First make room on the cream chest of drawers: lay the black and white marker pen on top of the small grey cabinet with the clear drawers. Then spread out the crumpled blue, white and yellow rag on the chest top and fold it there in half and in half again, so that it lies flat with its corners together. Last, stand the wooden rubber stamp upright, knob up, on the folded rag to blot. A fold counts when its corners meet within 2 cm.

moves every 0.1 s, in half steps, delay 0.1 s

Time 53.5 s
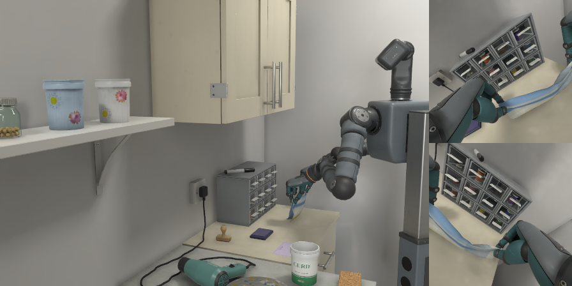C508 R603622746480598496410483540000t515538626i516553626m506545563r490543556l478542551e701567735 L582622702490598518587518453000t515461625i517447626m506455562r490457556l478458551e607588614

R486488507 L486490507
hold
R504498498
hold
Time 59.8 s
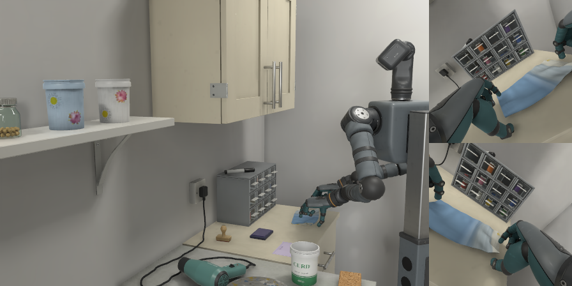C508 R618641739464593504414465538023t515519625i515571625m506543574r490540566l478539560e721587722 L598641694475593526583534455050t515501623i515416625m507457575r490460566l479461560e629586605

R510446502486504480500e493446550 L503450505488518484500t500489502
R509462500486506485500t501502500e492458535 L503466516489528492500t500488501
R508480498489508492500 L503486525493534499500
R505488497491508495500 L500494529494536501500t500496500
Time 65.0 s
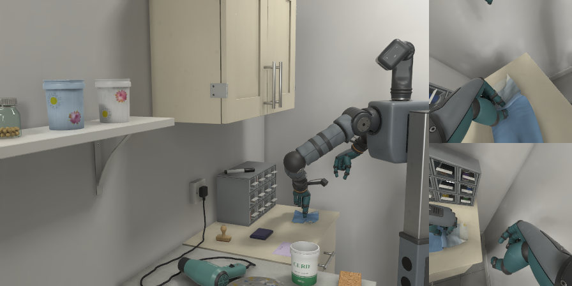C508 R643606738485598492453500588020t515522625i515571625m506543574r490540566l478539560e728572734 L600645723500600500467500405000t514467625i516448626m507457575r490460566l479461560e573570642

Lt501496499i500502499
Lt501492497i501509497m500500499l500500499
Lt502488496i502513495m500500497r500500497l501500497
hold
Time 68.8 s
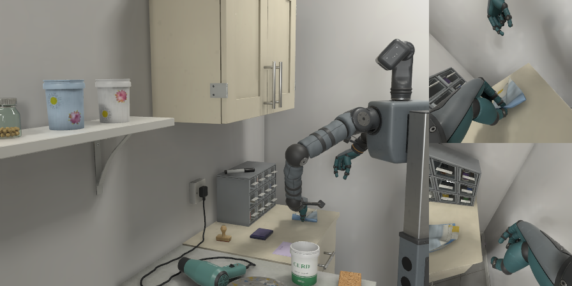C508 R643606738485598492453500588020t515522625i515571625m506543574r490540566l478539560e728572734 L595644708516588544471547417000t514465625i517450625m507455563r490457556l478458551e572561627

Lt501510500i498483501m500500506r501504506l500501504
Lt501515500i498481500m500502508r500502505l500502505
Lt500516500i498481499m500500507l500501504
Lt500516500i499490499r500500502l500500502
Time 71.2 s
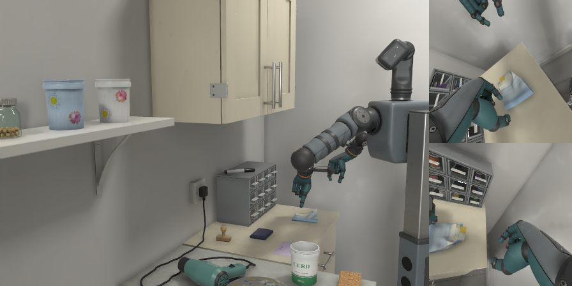C508 R634611737487599490441500581022t515521625i515572625m506543574r490540566l478539560e723572734 L592626703478597491477486404022t516479625i515428625m507457574r490460566l478461560e576564622

R427544486504464500500 L477478471496472500500
R432544488503466501500e445498496 L475480470499468498500
R443540492503472501500 L474482468501466497500
R457534494503480501500 L471488467503464496500
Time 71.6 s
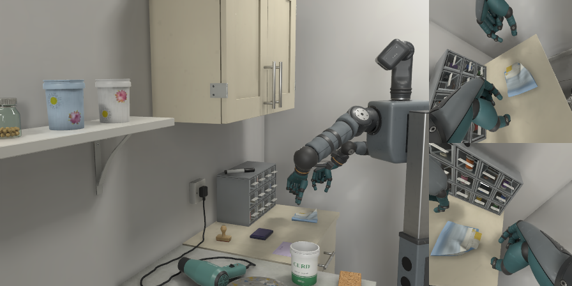C508 R618621735490599490422499563022t515521625i515572625m506543574r490540566l478539560e711573733 L586622697482597485499484401022t516479625i515428625m507457574r490460566l478461560e577562617

R471528494501486502500 L471490467505464496500
R478526495501488502500 L471492467507464497500
R479526497501490502500 L472494469507464497500
R479526497500490500500 L473494471505464496500
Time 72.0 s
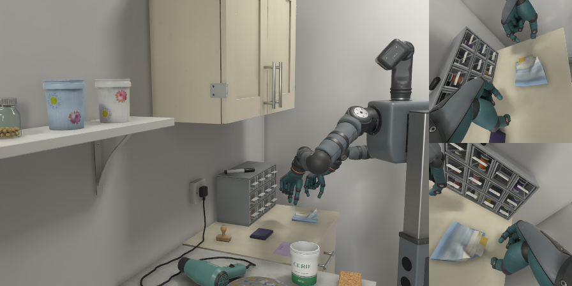C508 R611627734491599489416498554022t515521625i515572625m506543574r490540566l478539560e704574732 L579620690490598485526488404022t516479625i515428625m507457574r490460566l478461560e586564608

R479524497500490500500 L470494470505464496500
R479524497501490502500 L470494470506464495500
R480524494501490502500 L472494469506464495500e540522485
R480524496500492500500 L475492470505466496500
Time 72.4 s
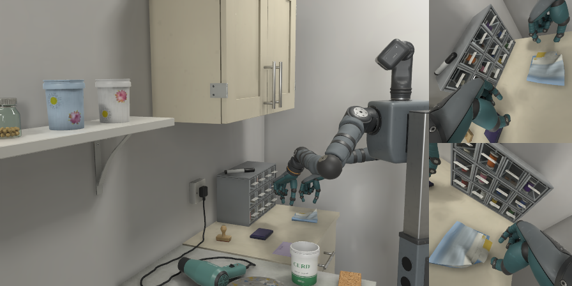C508 R606633734492599489412498547022t515521625i515572625m506543574r490540566l478539560e699574729 L572619684498599488551490414022t516479625i515428625m507457574r490460566l478461560e594567602

R483520497500492500500 L479494475505470497500
R488514497 L483496479504478498500
R495508498501496502500 L489496487502486499500
L497498495
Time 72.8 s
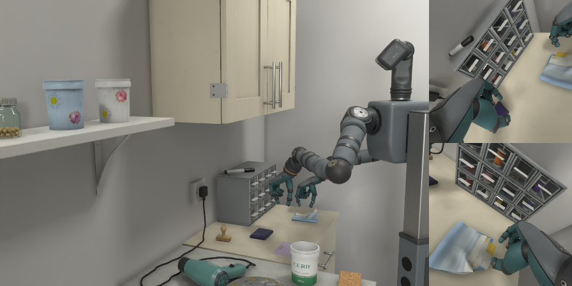C508 R602637733493599488409499542022t515521625i515572625m506543574r490540566l478539560e694575727 L567618679503600491567491426022t516479625i515428625m507457574r490460566l478461560e600570600

R502500499
hold
hold
R503518496498502501500t500506500i500496500
R505536496
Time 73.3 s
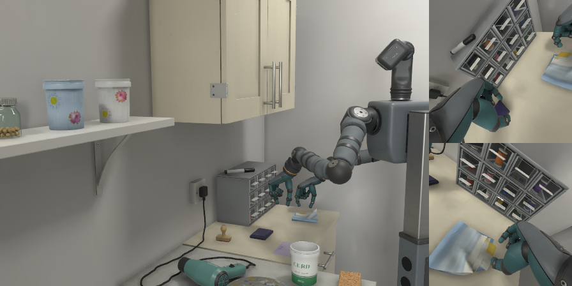C508 R602638734493599488409498542022t515521625i515572625m506543574r490540566l478539560e693575727 L567618679503600491567492427022t516479625i515428625m507457574r490460566l478461560e601570600

R505538496500502500500t500506500i500496500
R503530496t500505500i500496500
R502516499t500505500i500496500
R504506498t499500500i500496500
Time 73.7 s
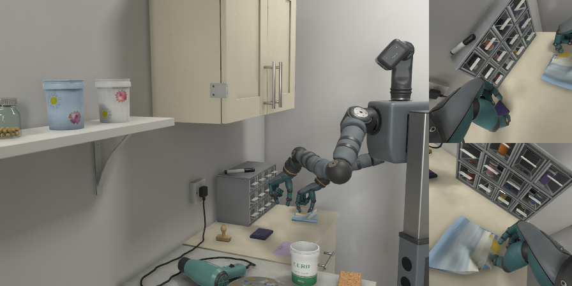C508 R602645733492599488410498543013t515527625i515568625m506543574r490540566l478539560e692578724 L567618679503600491567492427022t516479625i515428625m507457574r490460566l478461560e601570600

Ri500496500
Ri500496500
R504506500i500496500
Rt500499500i500495500
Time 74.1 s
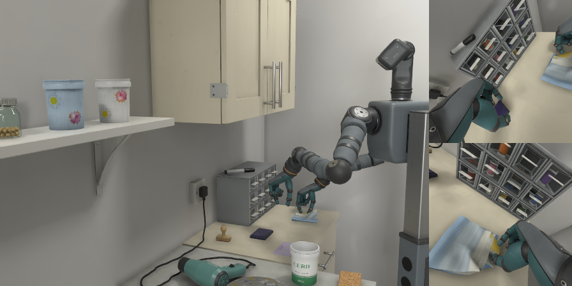C508 R602645733492599488410498543010t515529624i516563625m506543574r490540566l478539560e691577723 L567618679503600491567492427022t516479625i515428625m507457574r490460566l478461560e601570600

Ri500495500
Ri501495500
Ri501495500
Ri500495500
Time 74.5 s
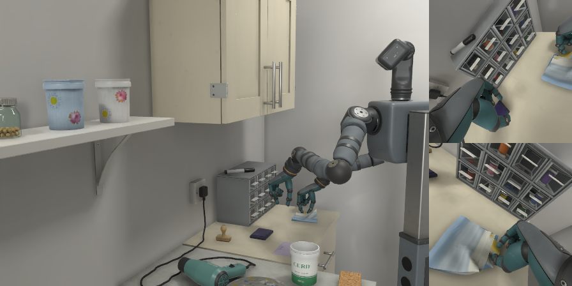C508 R602645733492599488410498543007t516528624i516558626m506543574r490540566l478539560e691577723 L567618679503600491567492427022t516479625i515428625m507457574r490460566l478461560e601570600

Ri500495500
Ri500494499
Ri501494498
Rt499502500i500497499
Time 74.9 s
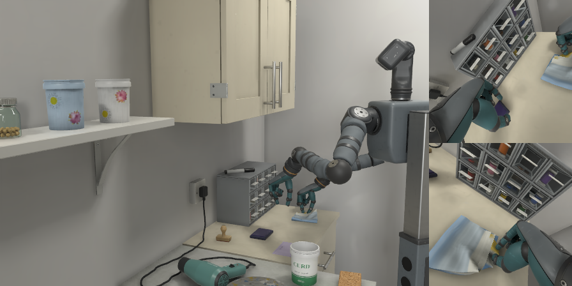C508 R602645733492599488410498543004t516528624i516552626m506543574r490540566l478539560e691578723 L567618679503600491567492427022t516479625i515428625m507457574r490460566l478461560e601570600

Rt500506499i501495498m500500498r500500499l501500499
Rt500510498i501493498m500500497r500500497l501500497
Rm500500497
Ri501494498m500500497r500500497
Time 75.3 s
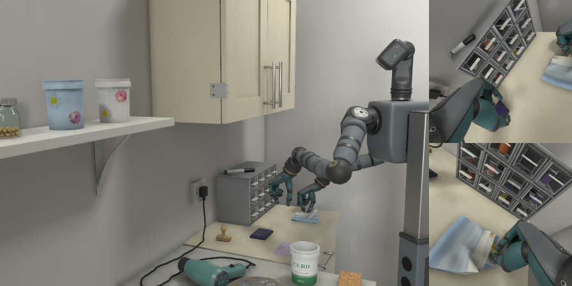C508 R602645733492599488410498543000t516532624i517547624m506543573r490540565l479539559e691578723 L567618679503600491567492427022t516479625i515428625m507457574r490460566l478461560e601570600

Rt500509498i501492497m500500497r500500497l501501497
R504502498t500510498m500500497
R502486495m500500497r500500497
R499464489i502492497m500500497r500501497l500500498e502486514
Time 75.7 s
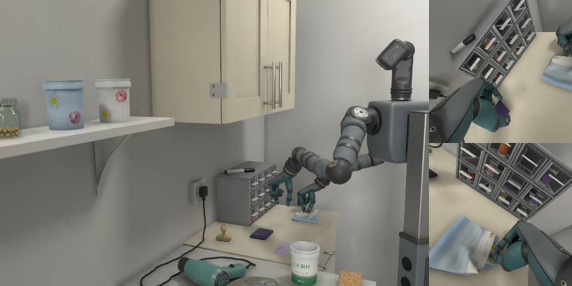C508 R602645733492599488410498543000t516532624i517546624m506543569r490540561l479540555e691578723 L567618679503600491567492427022t516479625i515428625m507457574r490460566l478461560e601570600

R497446484t500510497i502491496m500500497l500500498
R495440480m500500497r500501497l500500498
R492436475m500500497l500501498
R490432469502500499500m500501498r500501498
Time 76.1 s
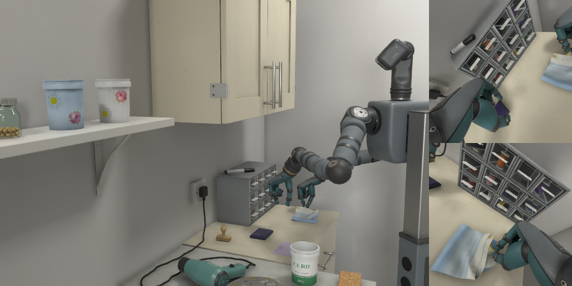C508 R600635730492599488410498543000t516534624i519547624m506543565r490541558l479540553e693575727 L567618679503600491567492427022t516479625i515428625m507457574r490460566l478461560e601570600

R487430464t500509498
R485428460502500499500m500501499r500501499l500501499
R487426460504500498500m500501499r500502499e471468505
R486422462e468454511
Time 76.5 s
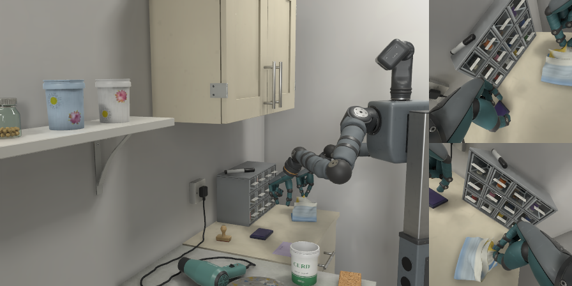C508 R597620723493599489410498543000t516534624i519547624m506544563r490541556l478541551e690571728 L567618679503600491567492427022t516479625i515428625m507457574r490460566l478461560e601570600

R490422469e469444515
R494420474e472436516
R498418481r499500500e476432516
R499422485e479434512
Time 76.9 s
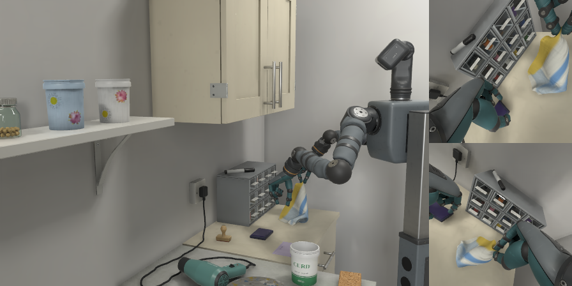C508 R594603716493599491410498543000t516534624i519547624m506545563r490543556l478542551e684559732 L567618679503600491567492427022t516479625i515428625m507457574r490460566l478461560e601570600

R499436489e484442508
R501454493e487450504
R503476496502500499500e492468502
hold
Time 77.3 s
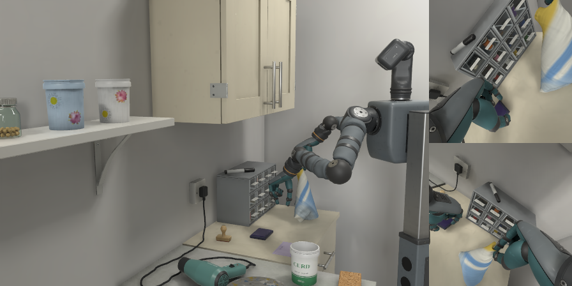C508 R594589714494599491410498543000t516534624i519547624m506545562r490543556l478542551e682546734 L567618679503600492567492427022t516479625i515428625m507457574r490460566l478461560e601570600

R502498499
hold
hold
hold
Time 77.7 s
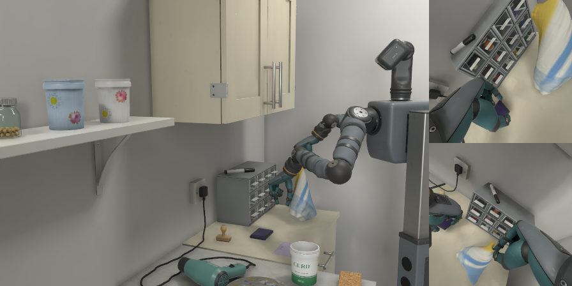C508 R593588714494599491410498543000t516534624i519547624m506545562r490543556l478542551e682545734 L567618679503600491567492427022t516479625i515428625m507457574r490460566l478461560e601570600

hold
hold
hold
hold
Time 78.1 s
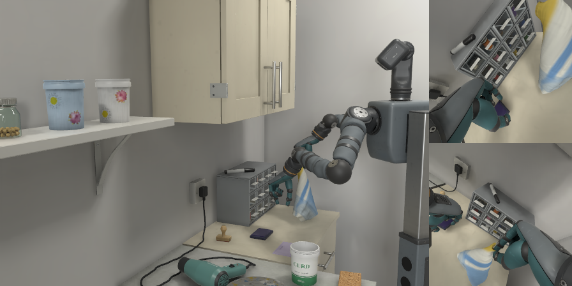C508 R593588714494599491410498543000t516534624i519547624m506545562r490543556l478542551e682545734 L567618679503600491567492427022t516479625i515428625m507457574r490460566l478461560e601570600

hold
hold
hold
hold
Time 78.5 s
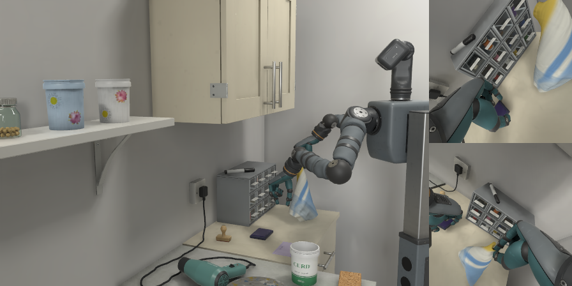C508 R593588714494599491410498543000t516534624i519547624m506545562r490543556l478542551e682545734 L567618679503600491567492427022t516479625i515428625m507457574r490460566l478461560e601570600

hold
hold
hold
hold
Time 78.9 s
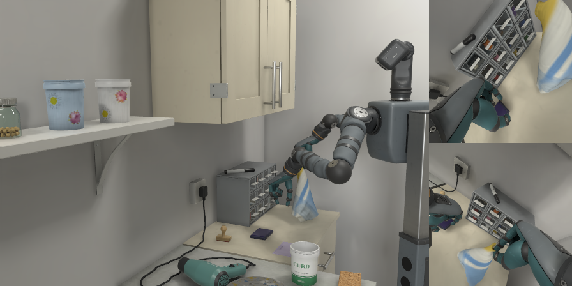C508 R593588714494599491410498543000t516534624i519547624m506545562r490543556l478542551e682545734 L567618679503600491567492427022t516479625i515428625m507457574r490460566l478461560e601570600

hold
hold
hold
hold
